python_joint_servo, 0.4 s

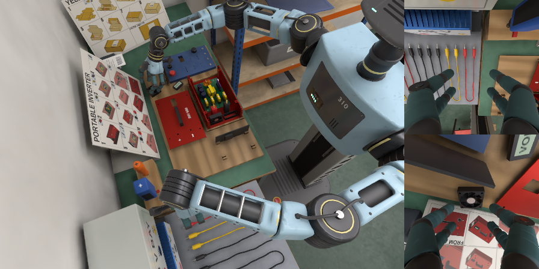R joints 70 64 -73 67 -88 60 69, 609 -459 64, 43 15 -89, -34 94 0, 60, tips 19 -38 131, 19 38 131, -19 37 131, -19 -37 131. L joints 100 14 -95 51 -81 95 -52, 602 116 182, 0 0 -100, 2 -100 0, 60, tips 19 38 131, 19 -38 131, -19 -38 131, -19 37 131. Torso joints 680. Base. Camera 563 249 896, -9 -43 -90, -94 33 -6
right.servo_j([1.224, 1.122, -1.269, 1.165, -1.540, 1.052, 1.196])
right.gripper.move(0.060)
right.move_thumb(0.019, -0.038, 0.131)
right.move_index(0.019, 0.038, 0.131)
right.move_middle(-0.019, 0.037, 0.131)
right.move_ring(-0.019, -0.037, 0.131)
left.servo_j([1.753, 0.247, -1.655, 0.890, -1.412, 1.650, -0.910])
left.gripper.move(0.060)
left.move_thumb(0.019, 0.038, 0.131)
left.move_index(0.019, -0.038, 0.131)
left.move_middle(-0.019, -0.038, 0.131)
left.move_ring(-0.019, 0.037, 0.131)
torso.move(0.680)
base.move(0.000, 0.000, 0.000)

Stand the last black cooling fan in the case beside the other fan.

right.servo_j([1.180, 1.195, -1.254, 1.247, -1.504, 0.986, 1.193])
right.move_index(0.019, 0.038, 0.132)
right.move_middle(-0.019, 0.038, 0.131)
left.servo_j([1.752, 0.246, -1.655, 0.888, -1.413, 1.649, -0.912])
